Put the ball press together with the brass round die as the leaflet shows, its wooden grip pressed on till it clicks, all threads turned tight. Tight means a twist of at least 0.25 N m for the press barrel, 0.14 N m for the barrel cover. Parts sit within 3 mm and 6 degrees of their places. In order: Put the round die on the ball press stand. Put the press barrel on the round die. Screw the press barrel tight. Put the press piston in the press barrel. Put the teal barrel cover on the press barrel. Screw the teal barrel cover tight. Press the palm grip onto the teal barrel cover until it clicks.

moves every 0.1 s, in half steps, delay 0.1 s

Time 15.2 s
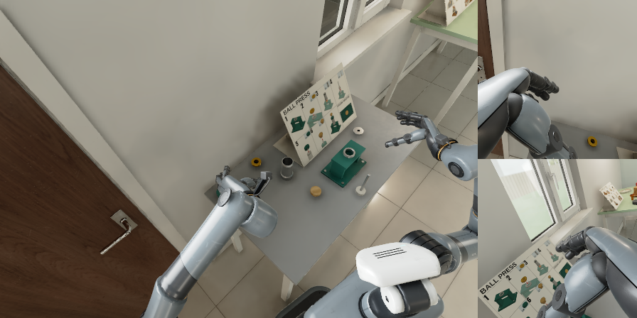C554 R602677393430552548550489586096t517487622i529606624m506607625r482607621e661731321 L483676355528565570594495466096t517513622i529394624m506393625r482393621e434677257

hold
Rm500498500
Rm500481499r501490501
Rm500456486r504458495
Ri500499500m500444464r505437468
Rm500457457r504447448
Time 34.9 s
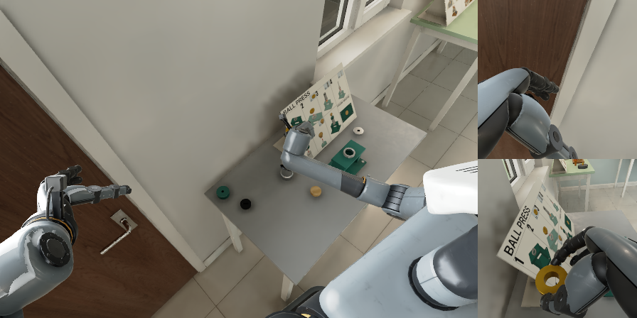C554 R532715428462576552586510549025t517517623i526573625m506545563r486542557e595694338 L421606313528565570594495466096t517513622i529394623m506393625r482393621e467594192

R604528489500486500500
R604528489500486500500
R602528489500486500500e600484453
R600528488500486500500e597474455
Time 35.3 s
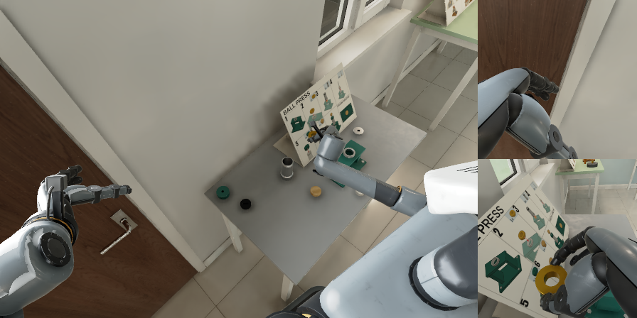C554 R554721425456576547580509559025t517517623i526573625m506545563r486542557e617695328 L421606313528565570594495466096t517513622i529394623m506393625r482393621e467594192

R602528489500484500500
R602526489500484500500
R602526489500486500500
R602528489500486500500e572454458
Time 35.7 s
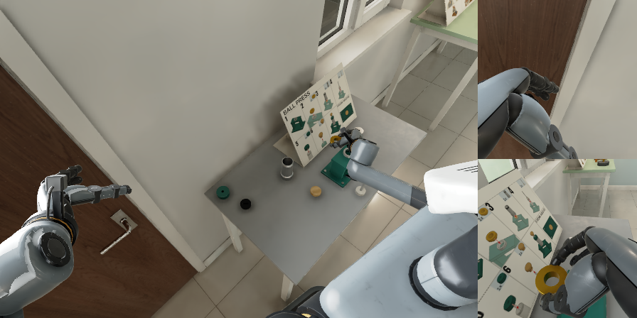C554 R576727423451576542573509568026t517517623i526573625m506545563r486542557e637688318 L421606313528565570594495466096t517513622i529394623m506393625r482393621e467594192

R602528489500486500500
R599526488500486500500
R584522491500488500500
R563516493500492500500
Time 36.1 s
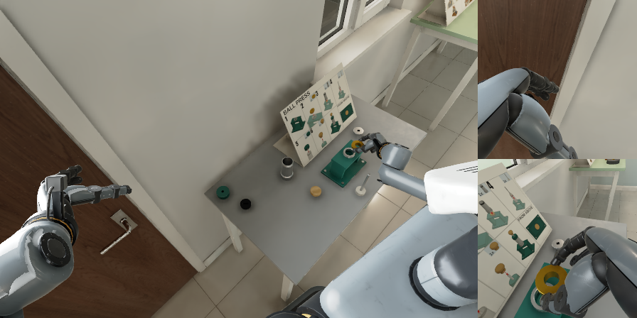C554 R597733420447576536565509575025t517517623i526573625m506545563r486542557e651678309 L421606313528565570594495466096t517513622i529394623m506393625r482393621e467594192

R533508497500496500500
hold
hold
R500500500
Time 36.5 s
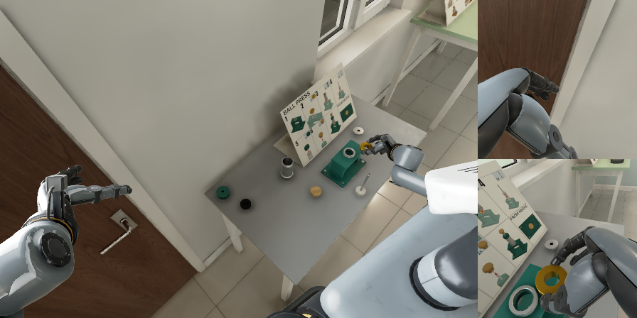C554 R603735419446576535563510577025t517517623i526573625m506545563r486542557e655674306 L421606313528565570594496466096t517513622i529394623m506393625r482393621e467594192

R496500501498500500500
R474502505489500494500
R450504512478500487500e499488573
R444510515475500485500
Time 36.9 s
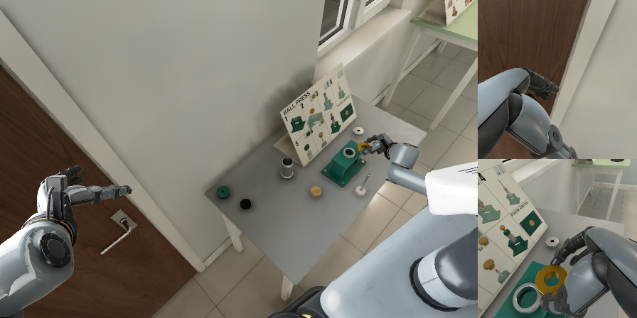C554 R600735420448580531563512577026t517517623i526573625m506545563r486542557e655674309 L421605313528565570594496466096t517513622i529394623m506393625r482393621e467594192

R448514514475498485500
R463518509480498488500
R483516505486500491500
R494510499
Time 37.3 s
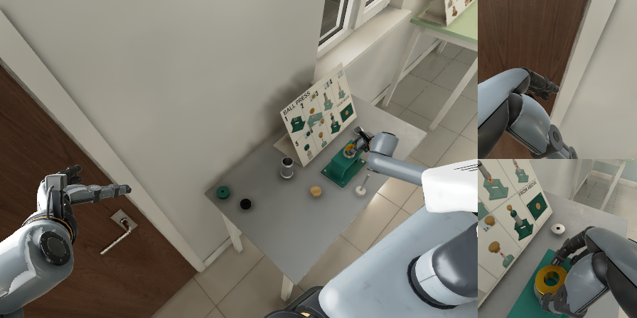C554 R590739422456588516564518574026t517517623i526573625m506545563r486542557e651674324 L421606314528566570594495466096t517513622i529394623m506393625r482393621e467594192

Rt504528494i498475493
hold
hold
hold
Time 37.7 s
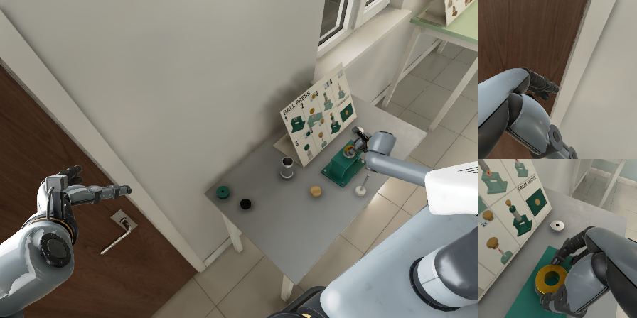C554 R590740422457589515565519574025t517518624i526574625m506545563r486542557e650675326 L421606313528565570594496466096t517513622i529394623m506393625r482393621e467594192

R500502500
R500506500500500502500
R500508502
R500506502
